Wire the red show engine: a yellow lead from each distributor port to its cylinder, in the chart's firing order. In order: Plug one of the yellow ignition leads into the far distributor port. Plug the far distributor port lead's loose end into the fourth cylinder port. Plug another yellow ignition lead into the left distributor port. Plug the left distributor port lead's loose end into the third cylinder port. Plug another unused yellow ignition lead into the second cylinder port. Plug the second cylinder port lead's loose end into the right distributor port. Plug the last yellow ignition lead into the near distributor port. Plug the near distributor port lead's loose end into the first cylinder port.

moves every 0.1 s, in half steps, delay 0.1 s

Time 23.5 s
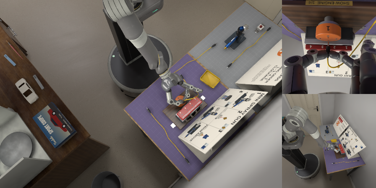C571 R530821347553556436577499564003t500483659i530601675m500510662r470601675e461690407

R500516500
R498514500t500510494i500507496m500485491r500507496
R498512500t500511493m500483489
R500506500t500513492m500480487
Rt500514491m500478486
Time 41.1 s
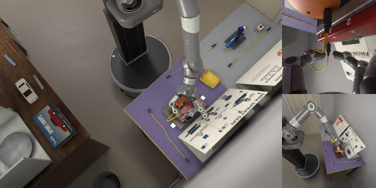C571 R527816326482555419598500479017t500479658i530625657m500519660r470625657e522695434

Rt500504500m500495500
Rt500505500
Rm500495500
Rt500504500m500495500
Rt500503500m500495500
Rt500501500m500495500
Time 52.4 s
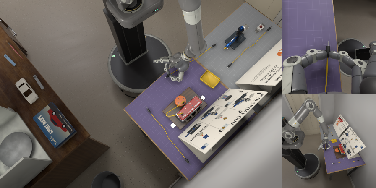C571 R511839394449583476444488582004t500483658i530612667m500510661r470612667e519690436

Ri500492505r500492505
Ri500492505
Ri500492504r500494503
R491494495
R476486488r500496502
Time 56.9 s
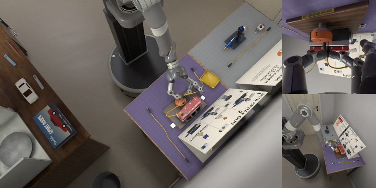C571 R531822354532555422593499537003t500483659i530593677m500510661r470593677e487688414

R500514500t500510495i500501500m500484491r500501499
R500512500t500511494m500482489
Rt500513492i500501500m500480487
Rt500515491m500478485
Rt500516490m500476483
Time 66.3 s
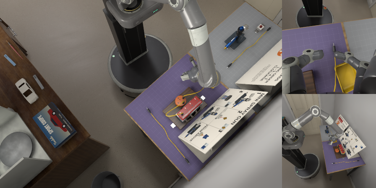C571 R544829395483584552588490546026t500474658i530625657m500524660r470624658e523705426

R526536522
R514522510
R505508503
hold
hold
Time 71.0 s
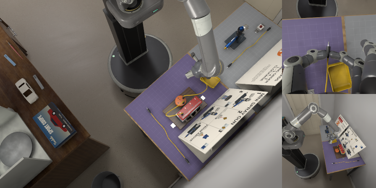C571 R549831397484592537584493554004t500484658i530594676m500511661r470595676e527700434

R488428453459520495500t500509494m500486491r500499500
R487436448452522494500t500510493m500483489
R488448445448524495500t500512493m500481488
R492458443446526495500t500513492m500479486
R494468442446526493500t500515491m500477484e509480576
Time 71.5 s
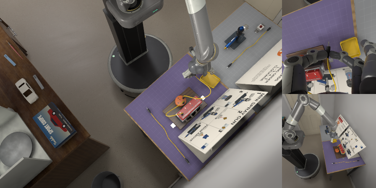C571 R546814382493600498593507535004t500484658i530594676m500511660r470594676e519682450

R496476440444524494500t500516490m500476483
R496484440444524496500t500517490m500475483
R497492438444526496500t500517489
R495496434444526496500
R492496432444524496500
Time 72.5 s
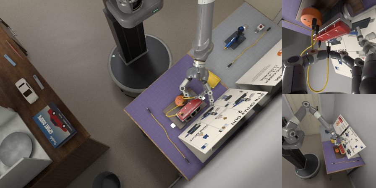C571 R540808345484561422598503482003t500484659i530594676m500511661r470594676e547711482

R468512447486506500500
R478508465
R489504486t500516490m500474483
R498500498498498500500t500513492i500498501m500479487r500498501
Rt500510494i500496502m500484491r500496502
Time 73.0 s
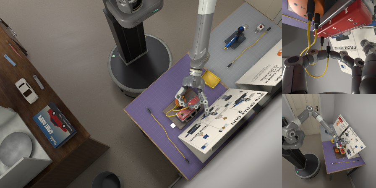C571 R535810335482554418598500478003t500484659i530594676m500511661r470594676e552724477

Rt500509495i500498501m500486492r500498501
hold
R500502498i500502499r500502499
R500512500498500500500
R500524502496502499500
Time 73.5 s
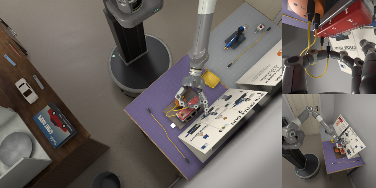C571 R535810335482553417598500479003t500484659i530593677m500511661r470593677e553724478

R500524502496500499500
R500518500498500500500
R498514500
R500514500
R500514500
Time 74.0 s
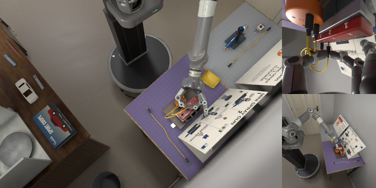C571 R535815335482551416598499478003t500484659i530594677m500511661r470593676e555731479

R500516502t500510494i500501500m500485491r500501500
R500514502t500512493m500482489
Rt500513492m500480487
Rt500515491m500478485
Rt500516490m500475483
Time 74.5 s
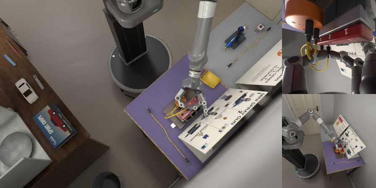C571 R535817335482551416598499478003t500484659i530595676m500511661r470595676e555733479

Rt500517489m500475482
R500504500t500513492i500507497m500481487r500507497
R500502500t500503496i500517491m500495494r500519490
Rt500496499i500523486m500506498r500524485
R500500500t500495500i500517488m500508499r500520486
R500494498t500494500i500511491m500509501
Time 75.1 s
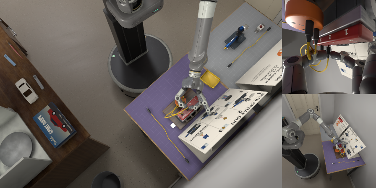C571 R535817335482551416598499478007t500483658i530614666m500513659r470615665e555733478

R499490494500500502500i500508493m500505501r500507494
R498492488m500501500
R498494486t500501500i500504497
R496496490t500501500
hold
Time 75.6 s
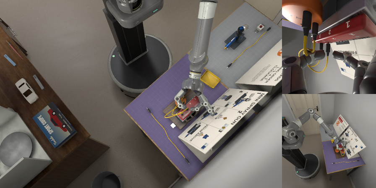C571 R535816333481551416598500478017t500478658i530624657m500519660r470623658e555732477

hold
hold
Rt500505500m500495500
hold
Rm500495500
Rt500504500m500495500
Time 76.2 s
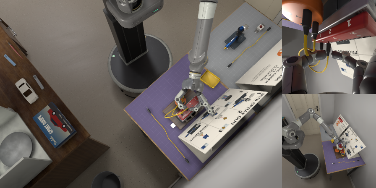C571 R534815333481551416598500478009t500483658i530625657m500515660r470623658e555732476

Rm500495500
Rt500501500m500495500
Rt500501499m500497498
Rt500507496i500497503m500489493r500498501
Rt500512493i500493506m500481488r500495504
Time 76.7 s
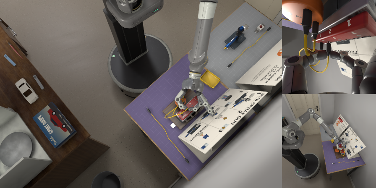C571 R534815333481551416598500478003t500484658i530625657m500510660r470623658e555732476

Rt500514492i500491508m500479486r500492507
Ri500492506m500479486r500493505
Ri500492506r500495504
Ri500493505r500495503
R500502500r500494504
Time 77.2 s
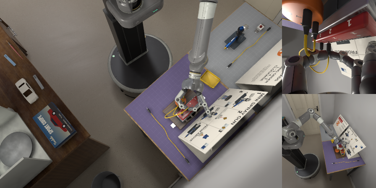C571 R534815333481551416598500478000t500486657i530610669m500509659r470611668e555732476

R500504500
R500508500t500514492i500501499m500478486r500495503
R500512500m500477485
R500516500
R502520500r500497501
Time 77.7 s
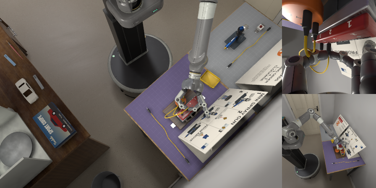C571 R534816333481551416598500478000t500487657i530603673m500509659r470604672e555732476

R502522500r500497501
R502518500r500497502
R502518500t500514492r500495502
R502514500
R502508500r500498501
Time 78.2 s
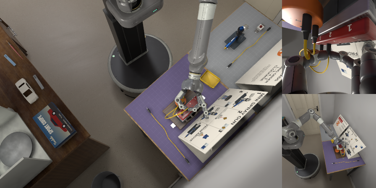C571 R534817332481551416598500478000t500487656i530603674m500509659r470598675e555733476

R502504500r500498501
hold
hold
Rt500512493m500479487r500501499
Rt500504497i500508495m500492494r500513493
Rt500492501i500516489m500507499r500520489
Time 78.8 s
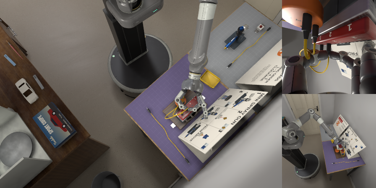C571 R534817332481551416598500478000t500487657i530603674m500509659r470595676e555733476

Rt500488503i500522483m500514501r500521487
Rt500487503i500515487m500515502r500514489
Rt500490501m500510502
Rt500497499i500505496m500504501r500505496
Rt500500499r500504496
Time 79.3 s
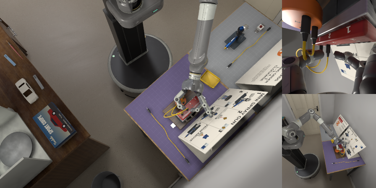C571 R534818332481551416598500478026t500474659i530620661m500523660r470617664e555733476

Rm500499500r500505496
Rt500501500r500505496
hold
Rr500505496
hold
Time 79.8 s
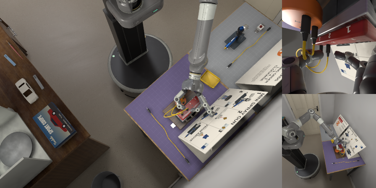C571 R534818332481551416598500478026t500474658i530623658m500523660r470621660e555733476

hold
R501494508
R504486524
R510476543502496500500
R513466561508490501500
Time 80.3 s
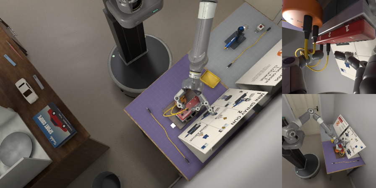C571 R535816335481551416598500478025t500474658i530623658m500523660r470625657e555732479

R512462569515484503500
R509468563519478505500
R510472555521476506500
R507472550522476508500
R498476549524476508500
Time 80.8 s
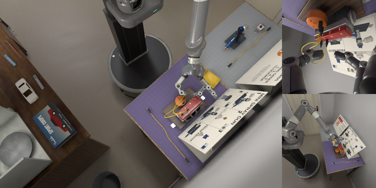C571 R538807352493562422600506496025t500474658i530623658m500523660r470625657e544704484

R484478547526476508500
R475480545526474510500
R471484542526474512500
R465490531526476512500
R456496516526480512500
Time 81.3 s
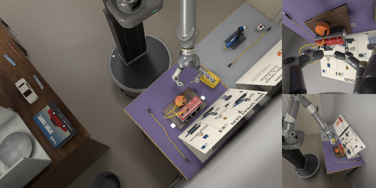C571 R534802366504578437596513523025t500474658i530623658m500523660r470625657e520676476

R451500511526480512500e407456435
R451500509526480512500e417468443
R452502506526482512500e430480449
R450502503526484512500e450490456
R447504501529484513500e465496461
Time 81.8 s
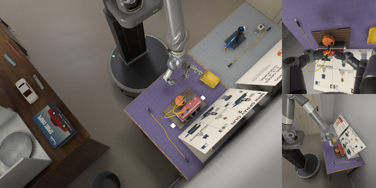C571 R522802370504591458588517545025t500474658i530623658m500523660r470625657e497665460

R436508503534480518500e476504455
R423510503540480521500e487512448
R417512500545482523500
R416518494545486523500
R417528480545490523500
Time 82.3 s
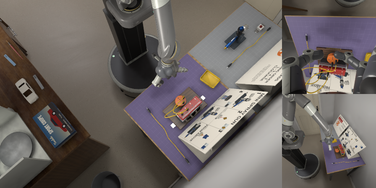C571 R503805371492599489575513565025t500474658i530623658m500523660r470625657e491667447

R425540464545494523500
R446548447542498519500e521592378
R468552435537500516500e500604374
R478554435533502513500e483610381
R485554438526504510500e471610395
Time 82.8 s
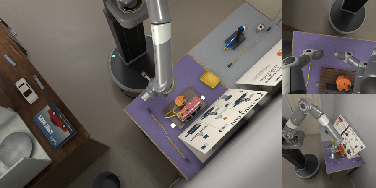C571 R486815361473592527569499572025t500474658i530623658m500523660r470625657e496688418

R490554441524504508500e466612411
R490554445519504507500e462614423
R488558445511502504500e469606440
R489556451504502501500e485592460
R494544465
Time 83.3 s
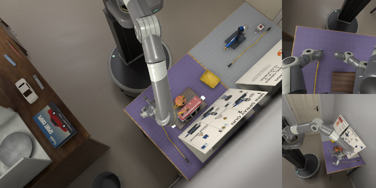C571 R482830345468582547572489569025t500474658i530623658m500523660r470625657e487720394

R496530476
R496514489
hold
hold
hold
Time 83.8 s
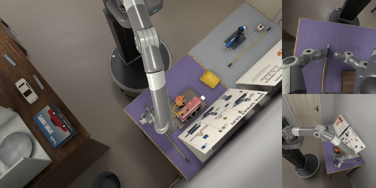C571 R481837339468582548572488568025t500474658i530623658m500523660r470625657e486731390

R502514500
R502526500
R500530500
R500524500
R498518502
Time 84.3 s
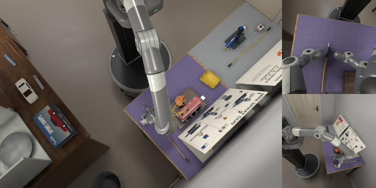C571 R481842339468582547572489568025t500474658i530623658m500523660r470625657e486734389

R500512500
hold
hold
Rt500503501i500501499m500496500
Rt500504501m500495500
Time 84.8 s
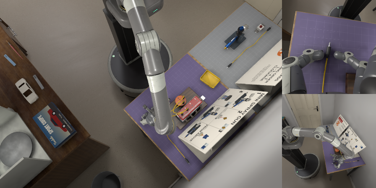C571 R481844339468582547572489568025t500475657i530623658m500523660r470625657e486736389

Rm500495500
Rt500504500i500502498m500495500
Rm500495500
Rt500503500m500495500
Rt500503500m500495500
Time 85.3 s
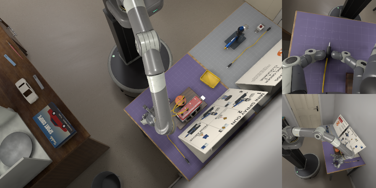C571 R481844339468582547572489568012t500480657i530622659m500515660r470625657e486736389

Rt500504500m500495500
Rt500504500m500495500
Rt500504500m500495500
Rt500502499i500502498m500495497r500499501
Rt500502498i500500499m500494495r500496503
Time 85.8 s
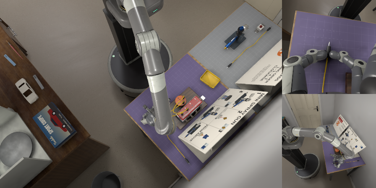C571 R481844339468582547572489568005t500483658i530622659m500511661r470625657e486736389

Rt500505498i500499501m500491495r500495504
R500498500t500505498i500499501r500494505
R500494500t500506498m500490496r500493505
R500486500t500506497i500499501m500490495r500493505
R500478500t500507496i500497502m500489493r500492505
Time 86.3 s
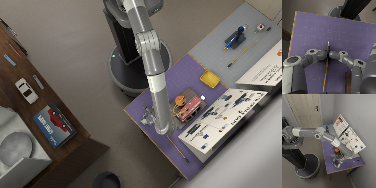C571 R481843339468582547572489568004t500483658i530619662m500510661r470616664e486735389

R500470500i500494504m500488493r500493505
R498468502t500508495i500494504m500487492r500493505
R498480500i500492505r500492505
R500494500i500492505r500492505
Ri500492505r500492505
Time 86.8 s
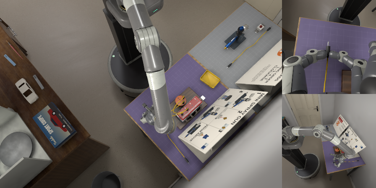C571 R481837339468582547572489568004t500483658i530610668m500510661r470605671e486730390

Ri500492505r500493504
Ri500492505
R497492507
R491476516
R483456529
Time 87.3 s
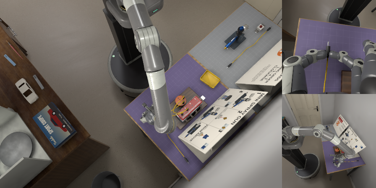C571 R481836340468582547572489568004t500483658i530599675m500510661r470597676e486729390

R475442541t500509495m500486491r500499500
R469428552
R462414561t500511494m500483489r500498500
R459404566500500498500t500512493m500481488
R459402568499502496500t500514492m500479486
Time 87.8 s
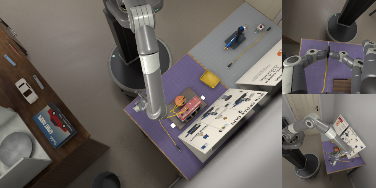C571 R473820352468583546572489569004t500483658i530599675m500510661r470595676e482705399

R461408568496504490500t500514491m500478484
R466414563493508483500t500515491i500500499m500476484r500501500
R475420563490512477500t500516490i500501499m500476483r500502500
R496428570487514474500i500500499m500475483
R519438576483516473500i500498501m500475482
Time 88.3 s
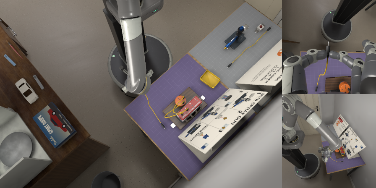C571 R464793372485590540574483565003t500483659i530598675m500510661r470596676e470676422

R550454575479522473500t500517489i500497501m500474481r500499500
R579472569476526470500
R599492544472528470500
R607510510467530473500
R606522479464532478500
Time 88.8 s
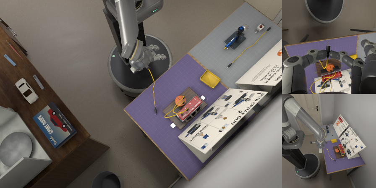C571 R484786388517597517582477552003t500483659i530595676m500510661r470595676e463660453

R603528462462532480500
R594530457461530485500
R584528459460526491500
R579526462462524492500
R569522468467520496500
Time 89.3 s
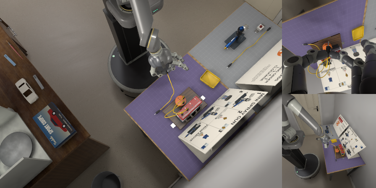C571 R510793377528593476591481536003t500483659i530595676m500510661r470596676e466658459

R560520471469516497500
R558518472469514497500
R564520471469514499500e561518475
R577524464464516502500e579528466
R582528459460516505500e594540457
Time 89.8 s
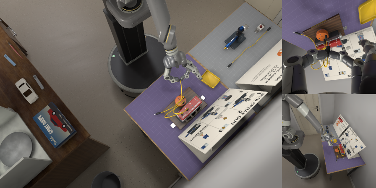C571 R527799368524581447596488525003t500483659i530595676m500510661r470596676e477661453

R578534448460516505500
R573536430458514505500
R547534423464510504500
R517528422472506505500e567564456
R493518434482502503500e537544465
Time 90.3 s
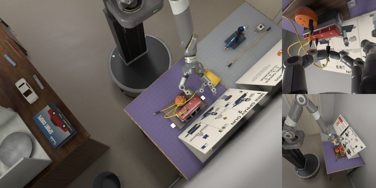C571 R544808351512560421599499514003t500483659i530595676m500510661r470596676e504676440

R487512451
R491506471i500499501m500474482r500499501
Rt500513491i500497501m500479486r500497501
Rt500510494i500495502m500484491r500495502
Rt500509495i500497501m500486492r500497501
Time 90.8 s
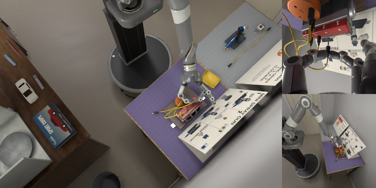C571 R542810342511555417599501514003t500483659i530593677m500510661r470594677e508683434

Ri500501500r500501500
R500506500
R500516500500502498500
R500524500
R500522500
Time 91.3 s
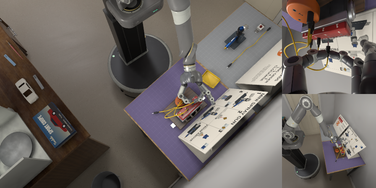C571 R542812342511555417599500513003t500483659i530594677m500510661r470594677e509684433

R500514500
R500514500
R500514500
R500514500
R498514502t500511494i500501499m500483490r500501499
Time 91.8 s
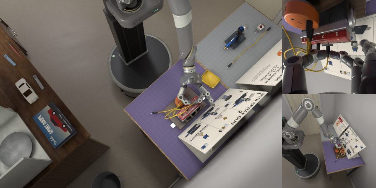C571 R542816341511555417599500513003t500483659i530594677m500510661r470594677e511687431

R498512502t500512493m500481488
Rt500514492m500479486
Rt500515491m500476484
Rt500517490m500474482
Rt500517489m500473481
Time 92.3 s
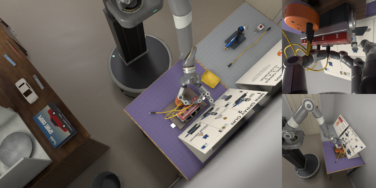C571 R542817341511555417599500513003t500483659i530595676m500510661r470595676e512688430

Rt500516490i500503499m500476483r500503499
R500502500t500508494i500514493m500488490r500513493
Rt500499498i500518490m500503497r500525484
Rt500496499i500521486m500509499r500521487
R500498500t500495500i500518487m500510500r500514490
